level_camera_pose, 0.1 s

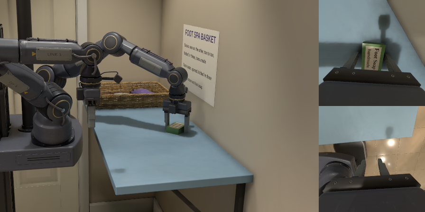R -209 396 1244, 0 100 0, 27 0 -96, 36. L 92 522 1602, 4 100 7, 87 1 -49, 78. Base. Camera 538, 1 26 97, 100 -4 0
R448599561500600500527500404036 L523631651504600507587501451078 B500500500

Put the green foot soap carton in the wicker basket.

L523630651504600507587501451075
